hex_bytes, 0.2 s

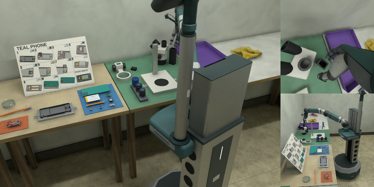R 213 793 1779, -37 87 -34, 50 49 72, 60, tips 15 10 124, 21 84 125, 4 84 125. Base. Camera 947, -1 56 83, 100 2 0

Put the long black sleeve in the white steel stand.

82C8718B28037F37E6614800800800800800800800800800800800800
